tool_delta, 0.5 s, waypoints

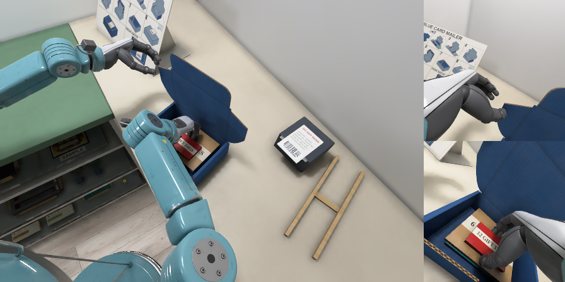R -75 604 352, 0 100 0, 66 0 75, 56, tips 16 10 125, 21 81 125, 4 81 125. L -156 462 523, 86 50 -11, -13 0 -99, 33, tips 15 -23 125, 21 -71 125, 4 -71 125. Base. Camera 644, 2 86 51, 100 -2 0

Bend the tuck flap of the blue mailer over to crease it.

R500500499499499499511t500495500i500507500m500507500 L500500500500500500499t500500500i500500500m500500500 B500500500
